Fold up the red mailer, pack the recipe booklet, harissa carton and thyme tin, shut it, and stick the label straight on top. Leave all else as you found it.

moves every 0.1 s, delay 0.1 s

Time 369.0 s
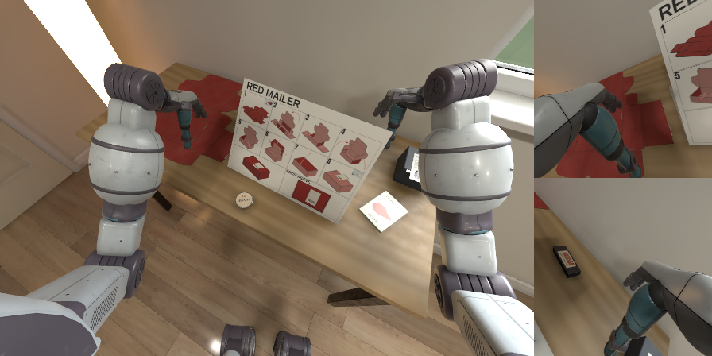C558 R592617373500600500513500599119t521486652i530630654m506630655e610628257 L440623376499600499487499401119t521514652i530370654m506370654e406639270 E508557

hold
E495491
E484470
E472448
E468440
E475454
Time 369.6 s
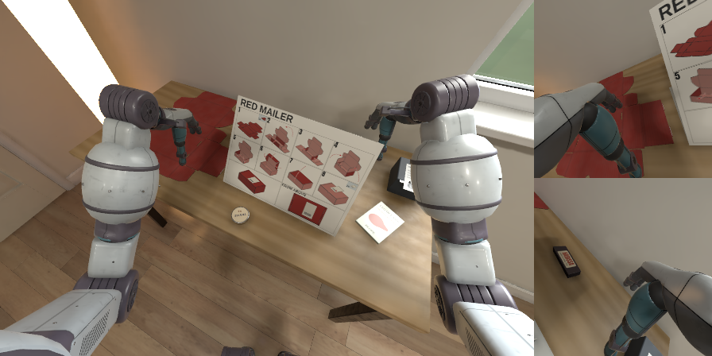C553 R585619376500600500508500600119t521486652i530630654m506630655e609630261 L433624372499600499491499400119t521514652i530370654m506370654e404641263 E505552

hold
hold
hold
hold
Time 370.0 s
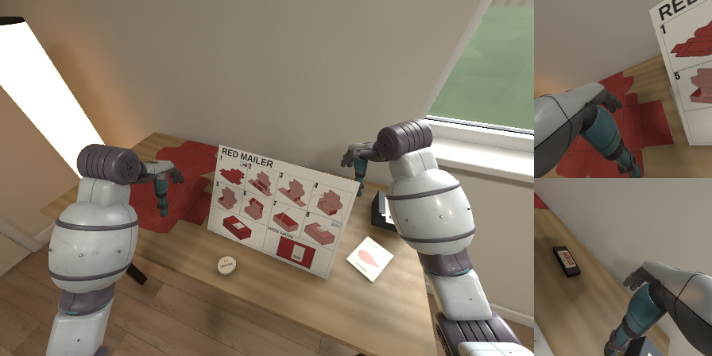C544 R572622381500600500500500600119t521486652i530630654m506630655e606633268 L421627364500600499500499400119t521514652i530370654m506370654e402644253 E500543

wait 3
R499499501
R498496502
R495491504501499500500e506493506
R493486506502498500500e511488509
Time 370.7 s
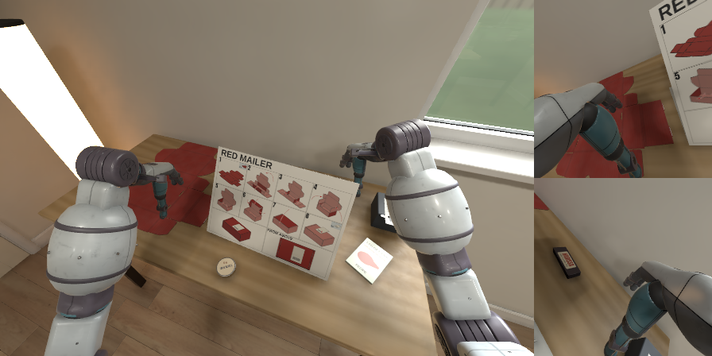C543 R571620382500600500499500600119t521486652i530630654m506630655e606633269 L421627364500600499500499400119t521514652i530370654m506370654e402644253 E500543

R491481507502497500500e513484512
R489477508502497500500e514481515
R488474509503497500500e516477517
R487472509503497500500e519473517
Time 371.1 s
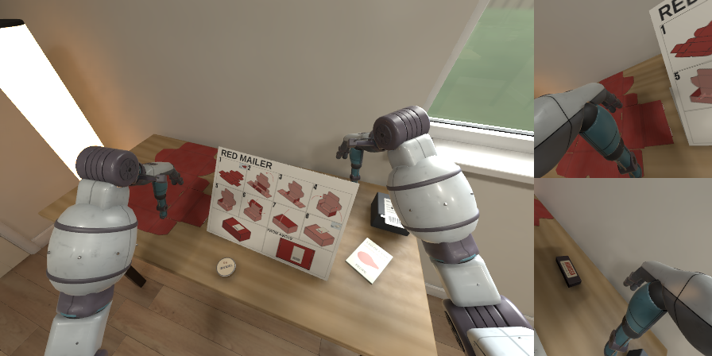C543 R567612385500600503495497600119t521486652i530630654m506630655e611626274 L421627364499600499500499400119t521514652i530370654m506370654e402644253 E500543

R487470508502496500500e521469518
R489469506502497500500e522466518
R490470505501497500500e523464516
R491470504e524461515
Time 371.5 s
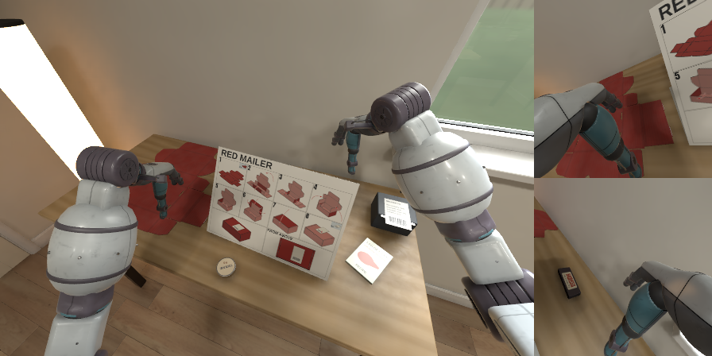C543 R562600388502600506491494599119t521486652i530630654m506630655e619614282 L421628364499600499500499400119t521514652i530370654m506370654e402644253 E500543

R494470503501498501500e525459513
R497473501500499501500e525459509
R501474499e524458507
R503476498499501500500e523458504
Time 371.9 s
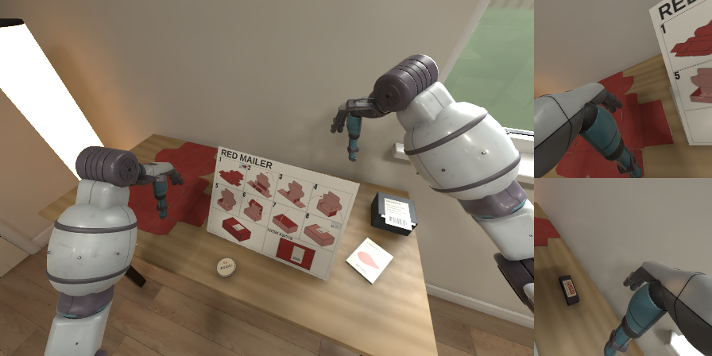C543 R560589389502600506489494599119t521486652i530630654m506630655e629597288 L421627364500600499500499400119t521514652i530370654m506370654e402644253 E500543

R506480497499502500500e522461501
R508481497498503501500e521462499
R510484496498503501500e520465496
R511485495498503501500e517468495
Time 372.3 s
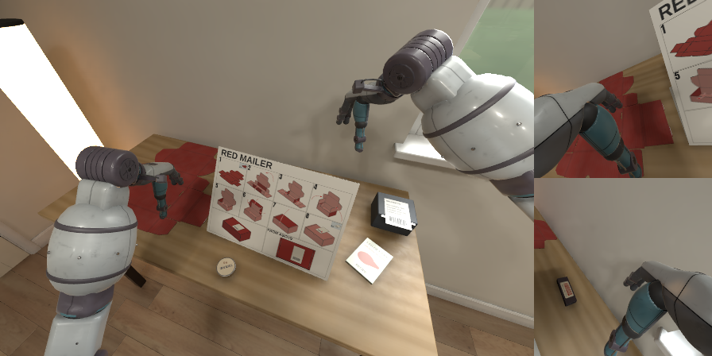C543 R563580387502600504492496600119t521486652i530630654m506630655e638580289 L421627363500600499500499400119t521514652i530370654m506370654e402644253 E500543

R511487495498503501500e516472493
R511490495498503502500e513476493
R510491496498503502500e511480494
R508493497499503501500e508485495
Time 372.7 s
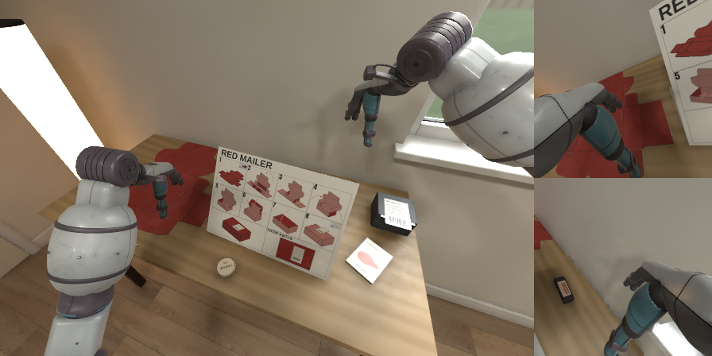C543 R567576385501600501497499600119t521486652i530630654m506630655e645568286 L421628364500600499500499400119t521514652i530370654m506370654e402644253 E500543

R506495498499502501500e506488496
R504496499e504491497
R503499499
hold
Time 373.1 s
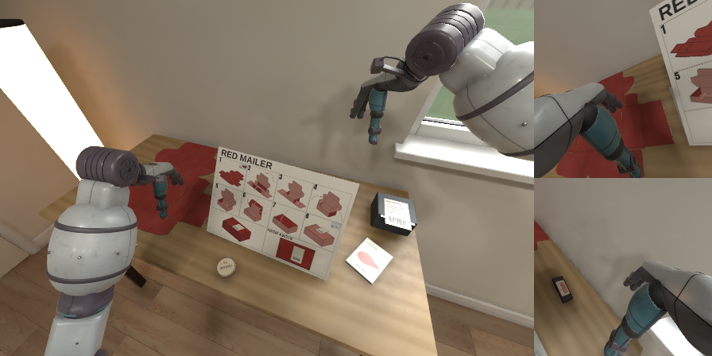C543 R570574385500600500499500600119t521486652i530630654m506630655e647563285 L421628364500600499500499400119t521514652i530370654m506370654e402644253 E500543

hold
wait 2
B500502500
B499504499
B499506498
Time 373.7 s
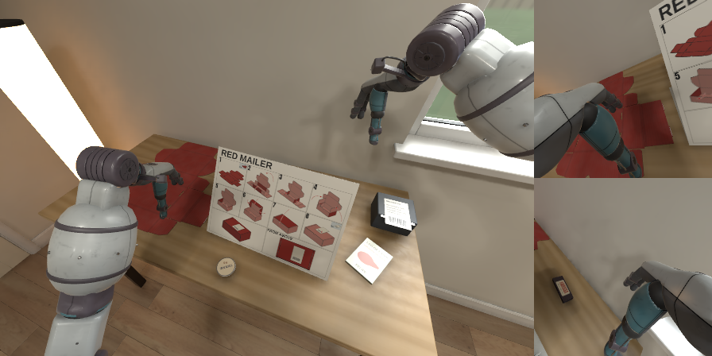C543 R570574384500600500499500600119t521486652i530630654m506630655e648563284 L421628364499600499500499400119t521514652i530370654m506370654e401644253 E500543

B498507498
B498509498
B497512497
B497514497
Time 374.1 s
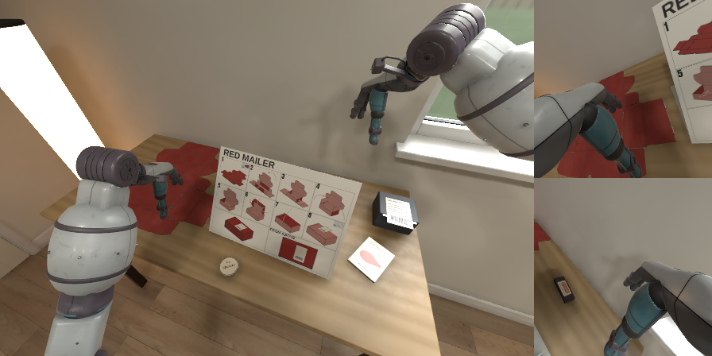C543 R570574384500600500499500600119t521486652i530630654m506630655e648563284 L421628364499600499500499400119t521514652i530370654m506370654e402644253 E500543

B497515496
B497517496
B496519495
B495521495
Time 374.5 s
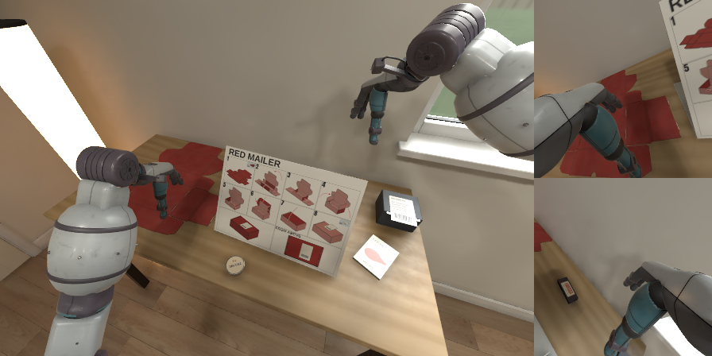C543 R570574384500600500499500600119t521486652i530630654m506630655e648563284 L421628364500600499500499400119t521514652i530370654m506370654e402644253 E500543

B495522495
B495524495
B495526494
B494527493
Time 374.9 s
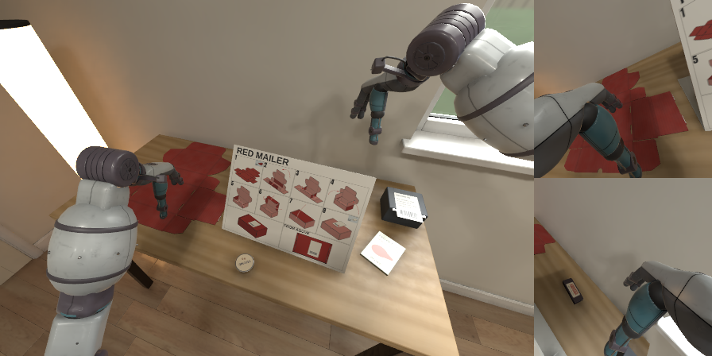C543 R570574384500600500499500600119t521486652i530630654m506630655e648563284 L421628364499600499500499400119t521514652i530370654m506370654e402644253 E500543

B494528493
B493530493
B493532492
B493533492
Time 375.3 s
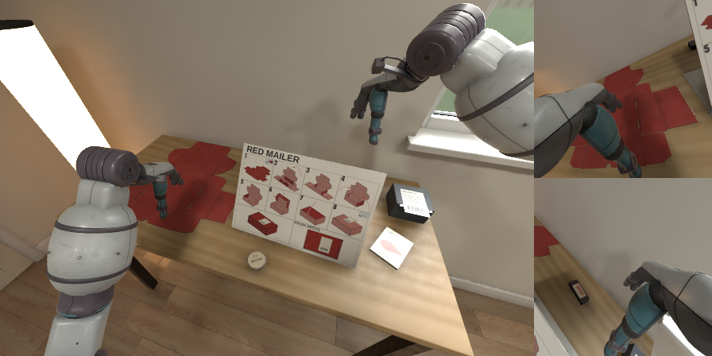C543 R570574384499600500499500600119t521486652i530630654m506630655e648563284 L421628364499600499500499400119t521514652i530370654m506370654e401644253 E500543

B493534492
B493535492
B493536491
B492537490
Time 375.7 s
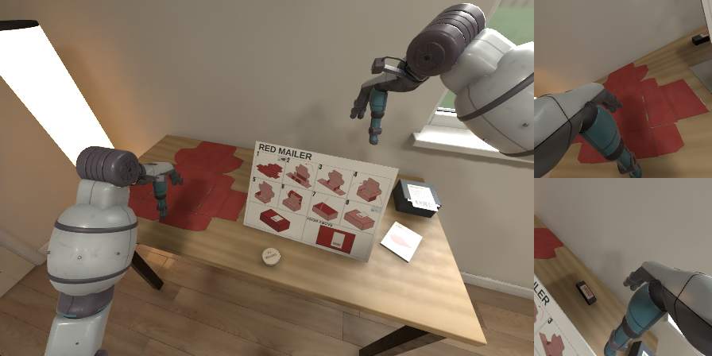C543 R570574384500600500499500600119t521486652i530630654m506630655e648563284 L421628364500600499500499400119t521514652i530370654m506370654e402644253 E500543

B492539490
B492540491
B492540491
B491540490
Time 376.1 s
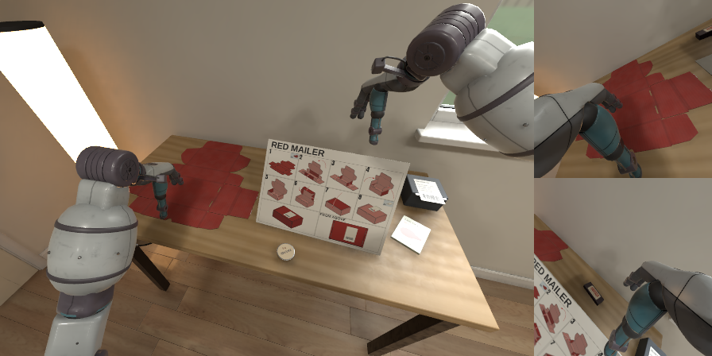C543 R570574384499600500499500600119t521486652i530630654m506630655e648563284 L421627364499600499500499400119t521514652i530370654m506370654e402644253 E500543

B491541490
B491542490
B491542490
B491542489
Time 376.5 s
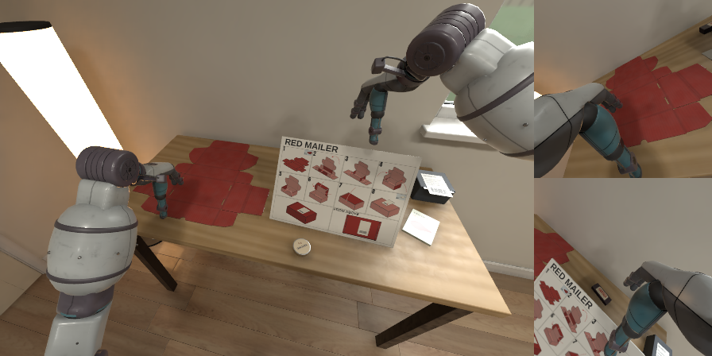C543 R570574384499600500499500600119t521486652i530630654m506630655e647563284 L421627364499600499500499400119t521514652i530370654m506370654e401644253 E500543

B491543490
B491543490
B491543490
B491542489
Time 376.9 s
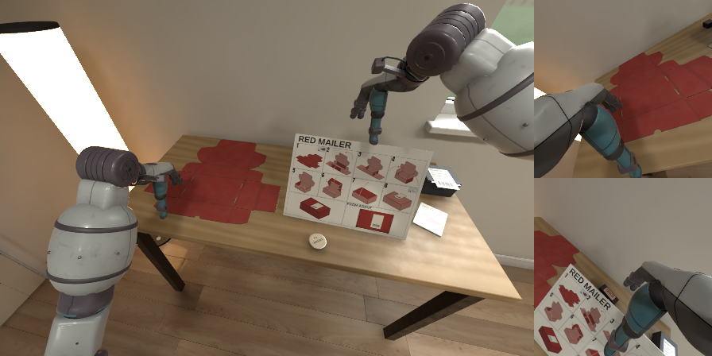C543 R570574384500600500499500600119t521486652i530630654m506630655e648563284 L421628364499600499500499400119t521514652i530370654m506370654e402644253 E500543

B491542489
B492542490
B492543490
B491542490
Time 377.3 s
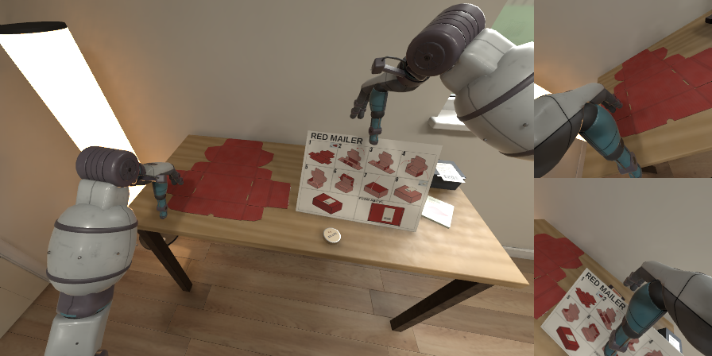C543 R570574384500600500499500600119t521486652i530630654m506630655e648563284 L421627364499600499500499400119t521514652i530370654m506370654e402644253 E500543

B491541490
B491540490
B492540490
B492539491
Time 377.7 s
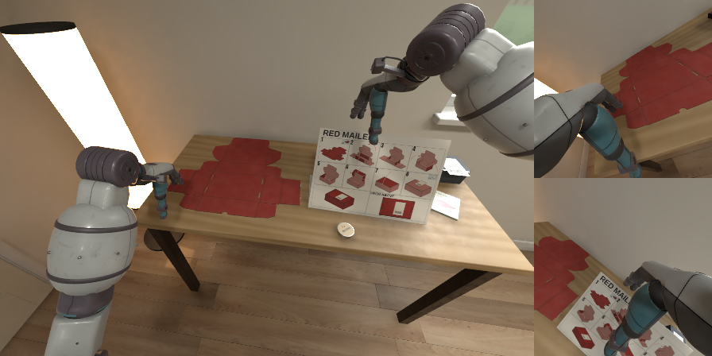C543 R570574384500600500499500600119t521486652i530630654m506630655e648563284 L421628364500600499500499400119t521514652i530370654m506370654e402644253 E500543

B492538491
B492538491
B492537491
B493535491
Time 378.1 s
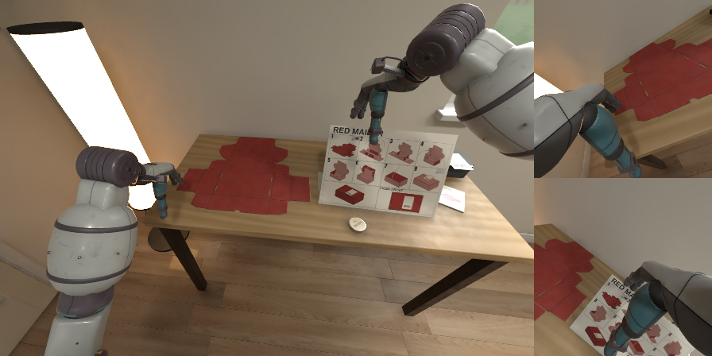C543 R570574384500600500499500600119t521486652i530630654m506630655e648563284 L421628364500600499500499400119t521514652i530370654m506370654e402644253 E500543

B493534492
B493533492
B493531493
B494530493
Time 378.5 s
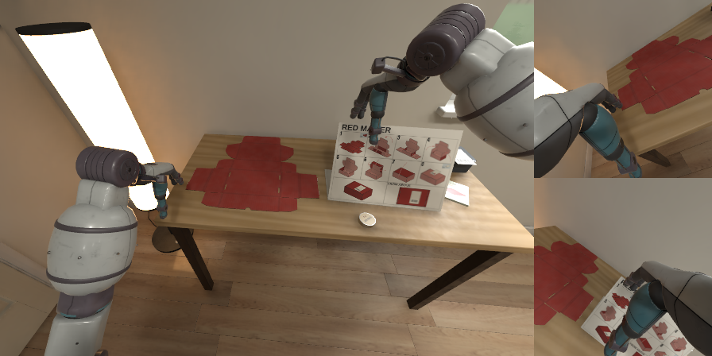C543 R570574384500600500499500600119t521486652i530630654m506630655e648563284 L421628364500600499500499400119t521514652i530370654m506370654e402644253 E500543

B494529493
B494527493
B494525494
B495524494
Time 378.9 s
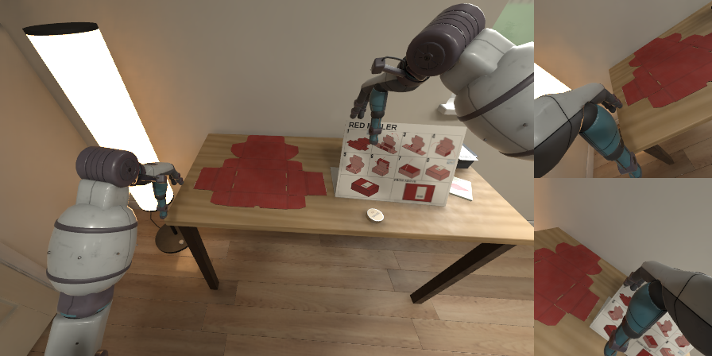C543 R570574384500600500499500600119t521486652i530630654m506630655e648563284 L421628364500600499500499400119t521514652i530370654m506370654e402644253 E500543

B495523494
B496521495
B496519496
B497517496
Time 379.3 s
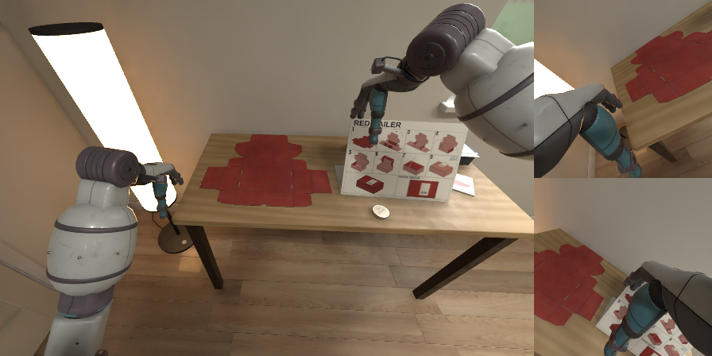C543 R570574384500600500499500600119t521486652i530630654m506630655e648563284 L421628364500600499500499400119t521514652i530370654m506370654e402644253 E500543

B497515496
B497513497
B497511497
B498510498
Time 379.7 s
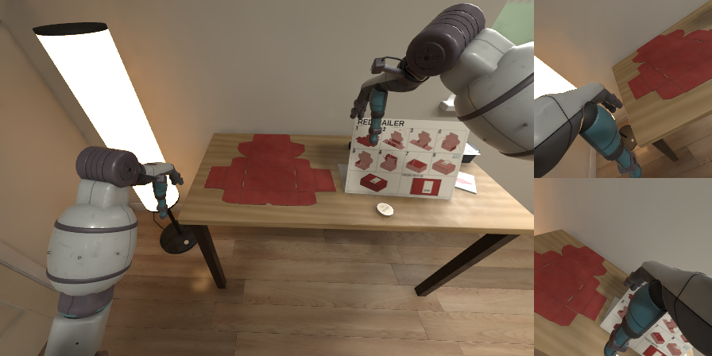C543 R570574384500600500499500600119t521486652i530630654m506630655e648563284 L421628364500600499500499400119t521514652i530370654m506370654e402644253 E500543

B498508498
B499506499
hold
B500502499
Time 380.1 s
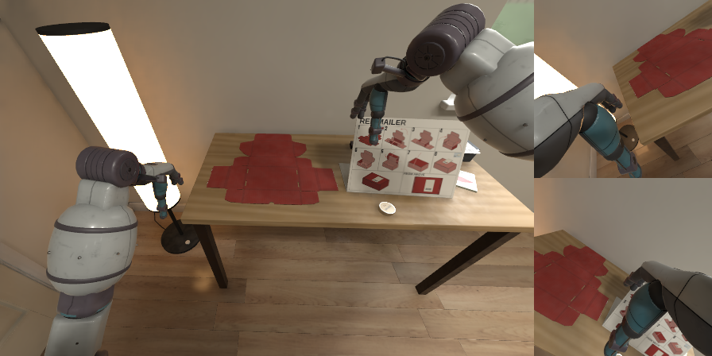C543 R570574384500600500499500600119t521486652i530630654m506630655e648563284 L421628364500600499500499400119t521514652i530370654m506370654e402644253 E500543

hold
hold
hold
hold
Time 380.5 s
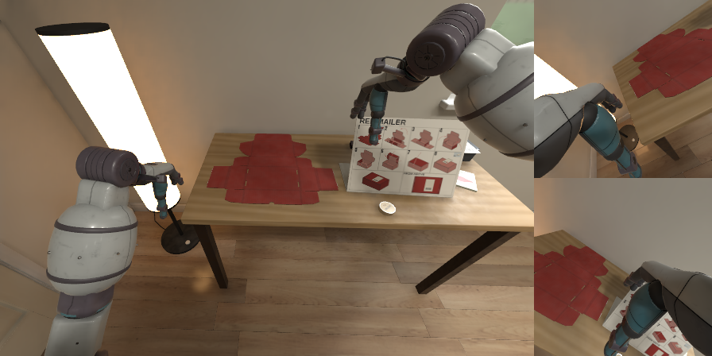C543 R570574384500600500499500600119t521486652i530630654m506630655e648563284 L421628364500600499500499400119t521514652i530370654m506370654e402644253 E500543

L503499503500501500500
L507497508500503500500e494495507
L512495514501506501500e489490513
L516493519501508501500e484485517
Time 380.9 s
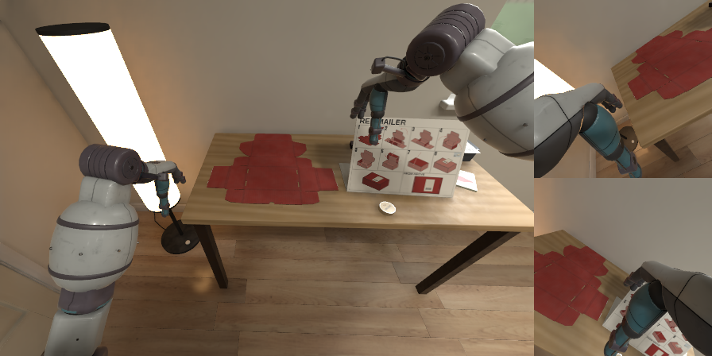C543 R570574384500600500499500600119t521486652i530630654m506630655e648563284 L423627366499600500497500400119t521514652i530370654m506370654e401643254 E500543

L520492522501509501500e482481521
L521490525501510501500e478476525
L522492525500511501500e476472526
L519493525499512501500e474468527
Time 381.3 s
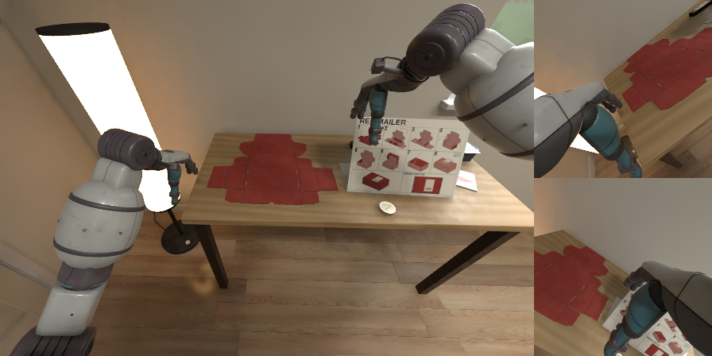C543 R570574384500600500499500600119t521486652i530630654m506630655e648563284 L431624375497600500484500401119t521514652i530370654m506370654e393635263 E500543

L515495524498511501500e472465525
L510498522498509501500e472464523
L505499520498507501500e472463520
L499501517497506501500e473463516
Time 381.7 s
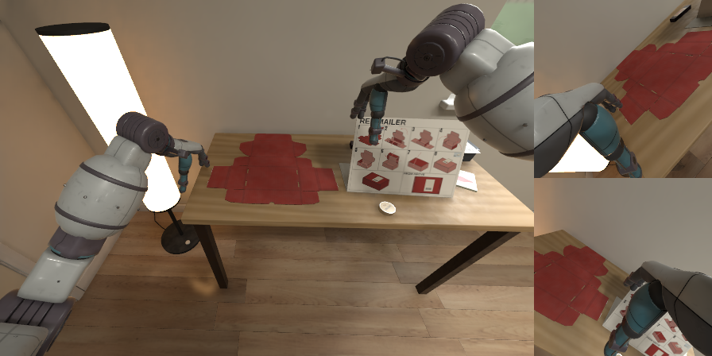C543 R570574384500600500499500600119t521486652i530630654m506630655e648563284 L436622385493600498470496405119t521514652i530370654m506370654e382621274 E500543

L494501515497504501500e476464513
L490502513497503501500e478468509
L488502510497502500500e481473506
L488502507497501500500e485478504
